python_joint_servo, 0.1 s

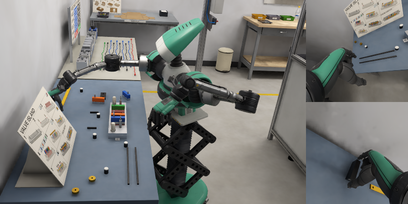R joints 99 29 -91 61 58 -70 65, 722 -225 40, 0 1 -100, 89 -45 0, 62, tips 15 -5 124, 15 99 125, 6 43 74, -10 40 66, -21 39 59. L joints 79 114 -43 123 103 -73 16, 380 424 222, 0 0 -100, -100 -1 0, 59, tips 15 3 125, 15 -97 125, 6 -44 74, -10 -40 66, -21 -39 59. Torso joints 213. Base. Camera 964 1438 897, -42 -79 -44, -89 44 7
right.servo_j([1.721, 0.512, -1.589, 1.057, 1.006, -1.214, 1.127])
right.gripper.move(0.062)
right.move_thumb(0.015, -0.005, 0.124)
right.move_index(0.015, 0.099, 0.125)
right.move_middle(0.006, 0.043, 0.074)
right.move_ring(-0.010, 0.040, 0.066)
right.move_little(-0.021, 0.039, 0.059)
left.servo_j([1.373, 1.985, -0.750, 2.140, 1.792, -1.269, 0.284])
left.gripper.move(0.059)
left.move_thumb(0.015, 0.003, 0.125)
left.move_index(0.015, -0.097, 0.125)
left.move_middle(0.006, -0.044, 0.074)
left.move_ring(-0.010, -0.040, 0.066)
left.move_little(-0.021, -0.039, 0.059)
torso.move(0.213)
base.move(0.000, 0.000, 0.000)

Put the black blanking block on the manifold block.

right.servo_j([1.722, 0.514, -1.589, 1.060, 1.006, -1.215, 1.129])
right.gripper.move(0.061)
right.move_little(-0.021, 0.039, 0.060)
left.move_index(0.015, -0.098, 0.126)
left.move_ring(-0.010, -0.040, 0.065)
